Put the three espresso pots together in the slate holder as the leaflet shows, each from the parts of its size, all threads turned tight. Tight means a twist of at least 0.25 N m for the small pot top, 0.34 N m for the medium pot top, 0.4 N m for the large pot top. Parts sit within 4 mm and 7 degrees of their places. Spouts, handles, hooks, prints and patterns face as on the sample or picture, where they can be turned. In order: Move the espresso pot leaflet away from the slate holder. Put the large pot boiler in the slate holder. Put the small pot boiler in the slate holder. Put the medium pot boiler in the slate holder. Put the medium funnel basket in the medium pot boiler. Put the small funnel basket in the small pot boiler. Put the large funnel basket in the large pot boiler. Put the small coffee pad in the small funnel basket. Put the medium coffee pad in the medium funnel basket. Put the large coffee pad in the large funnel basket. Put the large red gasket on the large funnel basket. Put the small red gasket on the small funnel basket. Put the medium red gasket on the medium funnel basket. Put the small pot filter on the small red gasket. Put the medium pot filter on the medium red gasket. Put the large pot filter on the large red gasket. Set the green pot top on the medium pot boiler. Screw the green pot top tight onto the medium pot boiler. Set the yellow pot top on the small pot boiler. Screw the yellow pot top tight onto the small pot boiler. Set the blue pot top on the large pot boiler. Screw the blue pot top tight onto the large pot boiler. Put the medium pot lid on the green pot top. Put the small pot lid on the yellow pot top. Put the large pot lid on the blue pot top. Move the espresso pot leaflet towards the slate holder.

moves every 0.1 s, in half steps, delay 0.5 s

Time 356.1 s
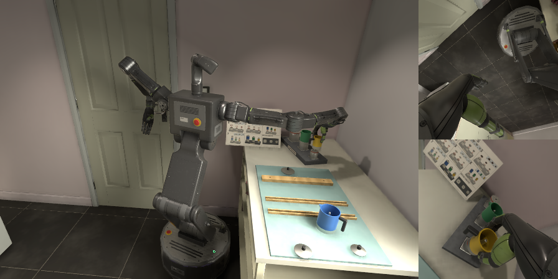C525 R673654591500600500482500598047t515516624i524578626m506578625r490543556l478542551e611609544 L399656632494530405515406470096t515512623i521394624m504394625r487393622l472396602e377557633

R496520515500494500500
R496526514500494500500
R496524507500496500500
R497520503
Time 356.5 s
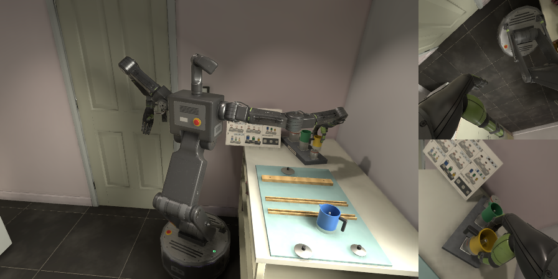C525 R673654591500600500482500598047t515516624i524578626m506578625r490543556l478542551e611609545 L399656632494530405515406470096t515512623i521394624m504394625r487393622l472396602e378557633

R498518501
R500516500
R500512500
R499508502
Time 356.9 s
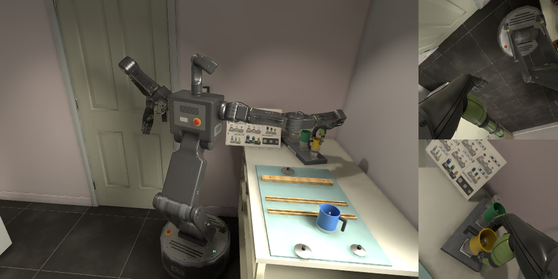C525 R673660593500600500478500598047t515516624i524578626m506578625r490543556l478542551e612611547 L399656632495530405515406470096t515512623i521394624m504394625r487393622l472396602e378557633

hold
hold
hold
R499500498498520499500
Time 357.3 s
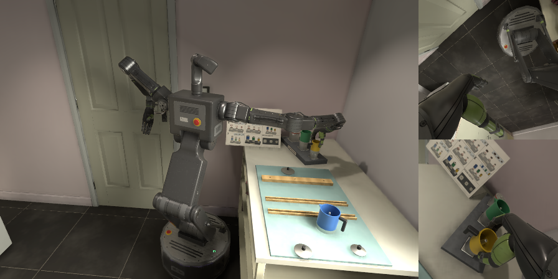C525 R673664594500600501478499598047t515516624i524578626m506578625r490543556l478542551e612612548 L399656632495530405515406470096t515512623i521394624m504394625r487393622l472396602e378557633

R499498498498544499500i498490498
R497498497500568500500
R497500497502586501500
R497500497502584501500t502516497
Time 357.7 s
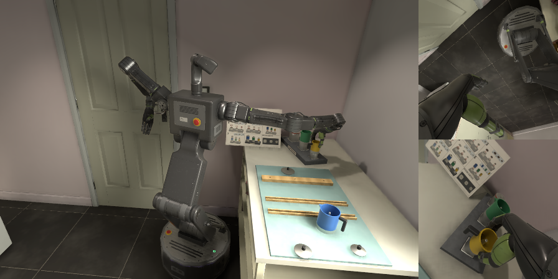C525 R673664594500600500478500598047t515516624i524578626m506578625r490543556l478542551e612612548 L399656632495530405515406470096t515512623i521394624m504394625r487393622l472396602e378557633

R497500497499574502500t502518497i499489498m500493498
R496500499499568502500
R496500501500564500500m500492498e488464491
R494500500500558500500t502518497i499488498
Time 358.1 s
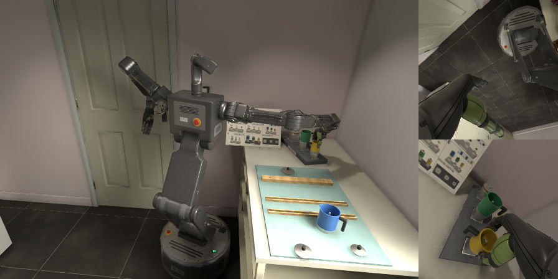C525 R673664593500600500525500597047t515516624i523578625m506578625r490543556l478542551e607602534 L399656632494530405515406470096t515512623i521394624m504394625r487393622l472396602e378557633

R494500500500556500500
R496500501499560502500
R496502501499562502500t502519497e507518504
R498500501500566500500
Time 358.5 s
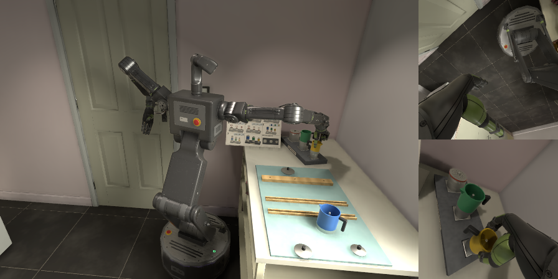C525 R673664593500600500570500571047t515517624i524579625m506578625r490543556l478542551e603593529 L399656632494530405515406470096t515512623i521394624m504394625r487393622l472396602e378557633

R498500501500576500500
R498500499500588500500
R499500502500596500500
R499500502500598500500t502518497
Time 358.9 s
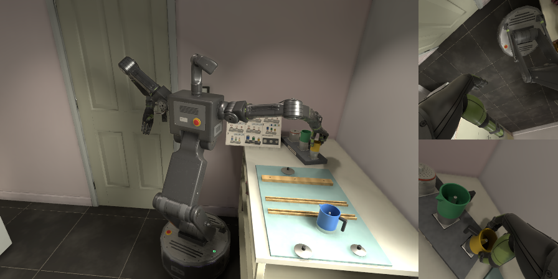C525 R673664593500600500594501534047t515517624i524579625m507578625r490543556l478542551e603591530 L399656632494530405515406470096t515512623i521394624m504394625r487393622l472396602e378557633

R500500500499584502500
R498502499499562502500t502516498i498490499m500494499
R498500499498536499500t501507500i499496500m500497500e509530536
R498500499498514499500t499500500i500501500m500501500
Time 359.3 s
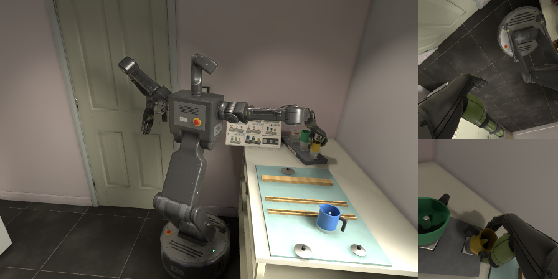C525 R672664593500600500596500471047t515516624i524578625m507578625r490543556l478542551e608602536 L399656632495530405515406470096t515512623i521394624m504394625r487393622l472396602e378557633

Rt500498500i500503500m500503500
Rt500496500i500505500m500505500
Rt500489500i500511500m500511500r500499502l500499502
Ri500508500m500509500r500499504l500498505
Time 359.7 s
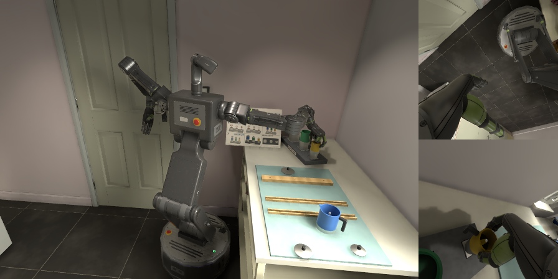C525 R672664594500600500571500430048t515515625i524578625m507577625r490543556l478542551e612615547 L399656632494530405515406470096t515512623i521394624m504394625r487393622l472396602e377557633

Rt500494500l500499504
Rr500498506
Rr500499505l500500502
Rr500499505
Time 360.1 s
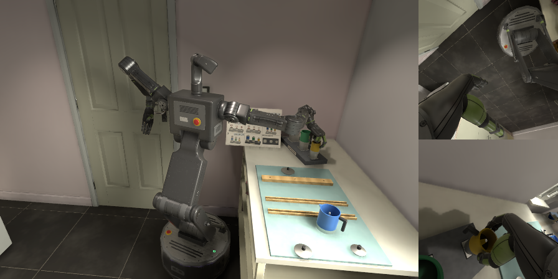C525 R672665593500600500571500429059t515510625i524585625m507584625r490543556l478541551e612615547 L399656632494530405515406470096t515512623i521394624m504394625r487393622l472396602e377557634

R500496500r500500502
R500494500r500500502l501500502
R498486501
R498476501
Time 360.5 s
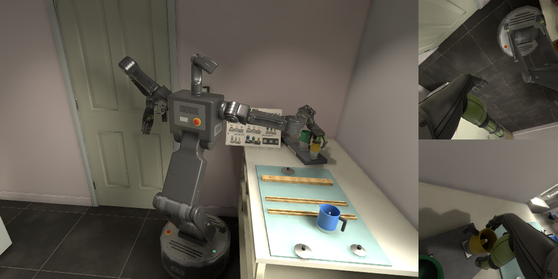C525 R672665593500600500571500429070t515504625i524589625m507589625r490540563l478540556e612615547 L399656632494530405515406470096t515512623i521394624m504394625r487393622l472396602e377557634

R500468500l500500501
R500464500l500499501
R498474499500486500500
R498486499500466500500
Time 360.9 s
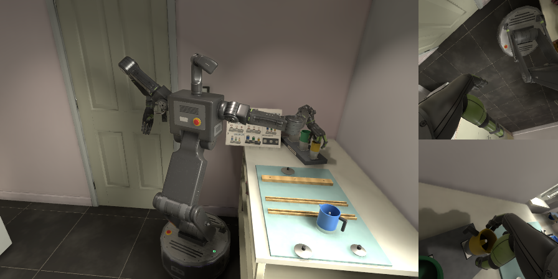C525 R672664593500600500571500429070t515504625i524589625m507589625r490540566l479540558e612615547 L399656632494530405515406470096t515512623i521394624m504394625r487393622l472396602e377557633

R498494499500440500500
R498498499500418500500
R498498499500408500500e465418435
R498496499502404501500
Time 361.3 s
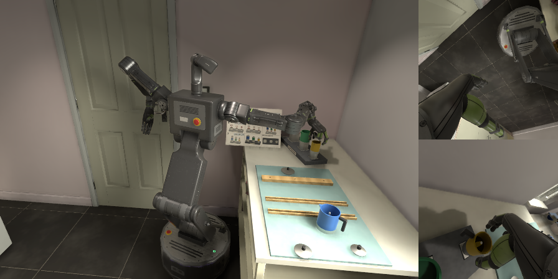C525 R672657594500600500574500432070t515504625i524589625m507589625r490540566l479539559e612613546 L399656632494530405515406470096t515512623i521394624m504394625r487393622l472396602e377557633

R500496500502410501500
R500498500502418499500e479474472
R501498502502424499500
R503496503502428499500
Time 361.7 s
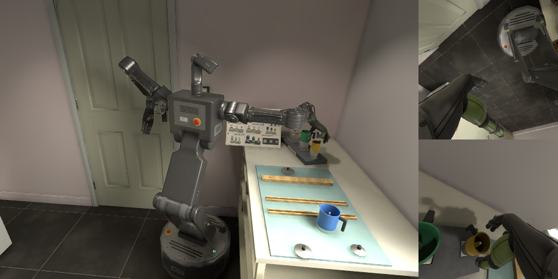C525 R673657593500600499598500482070t515504625i524589625m507589625r490540566l479539559e607599534 L399656632494530405515406470096t515512623i521394624m504394625r487393622l472396602e378557633

R502496501501432498500
R502498501501434498500
R499498502500432500500
R499498502500428500500
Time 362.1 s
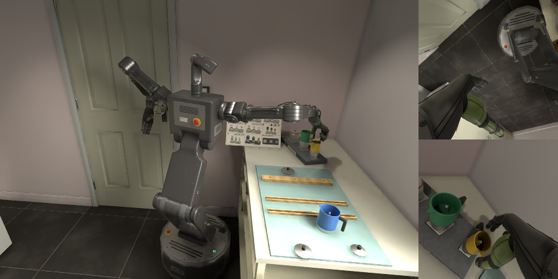C525 R672657593500600500590500544070t515504625i524589625m507589625r490540566l479539559e602592527 L399656632495530405515406470096t515512623i521394624m504394625r487393622l472396602e378557633

R499498502499422498500
R501498504499412498500
R501498504500418500500
R499500504500436500500
